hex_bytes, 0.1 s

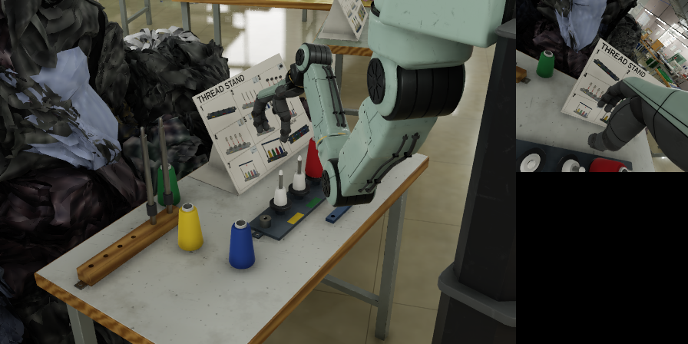R 32 741 1459, 0 100 0, -65 0 76, 62, tips 19 15 149, 31 97 150, 8 97 150, -13 49 79. Camera 1695, -1 51 86, 100 1 0

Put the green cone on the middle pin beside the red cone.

90389D8238097FD76274F800800800800800800800800800800800800
